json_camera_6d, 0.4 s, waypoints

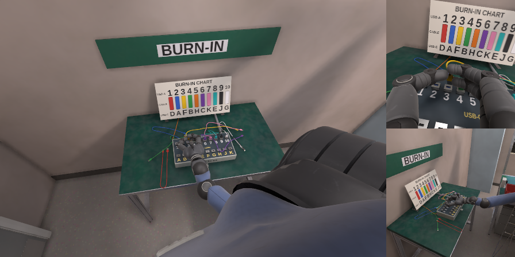R -29 52 1039, -24 -54 80, 96 -24 12, 1, tips 0 -16 160, 15 2 159, -15 13 161. Base. Head -35 50. Camera 953, 0 -64 -77
{"arm": {"position": [-0.029, 0.052, 1.039], "rotation": [-0.129, -0.803, -0.582, 0.962, -0.244, 0.122], "gripper": 0.001, "thumb": [0.000, -0.016, 0.160], "index": [0.015, 0.002, 0.159], "middle": [-0.015, 0.013, 0.161]}, "base": [0.000, 0.000, 0.000], "head": [-0.610, 0.874]}

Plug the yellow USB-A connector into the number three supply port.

{"arm": {"position": [-0.028, 0.064, 1.048], "rotation": [-0.129, -0.803, -0.583, 0.962, -0.243, 0.122], "gripper": 0.000, "thumb": [0.000, -0.006, 0.153], "index": [0.015, -0.003, 0.156], "middle": [-0.015, 0.004, 0.156]}, "base": [0.000, 0.000, 0.000], "head": [-0.607, 0.873]}
